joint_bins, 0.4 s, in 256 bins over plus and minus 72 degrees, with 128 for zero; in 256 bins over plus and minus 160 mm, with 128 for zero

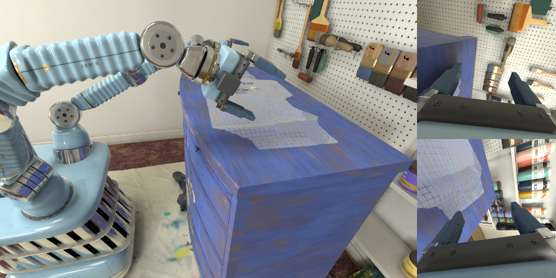R joints 28 14 35 70 -37 35 104, 681 -369 979, 90 -6 -44, 43 -10 90, 94. L joints 13 60 73 34 76 -37 112, 874 250 921, 98 0 -21, 20 -3 98, 94. Torso joints 255. Camera 469 -759 1147, 20 81 -55, 97 -22 3

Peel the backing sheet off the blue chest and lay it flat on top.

143 113 132 129 157 145 104 255 144 111 134 154 137 111 134 254 128
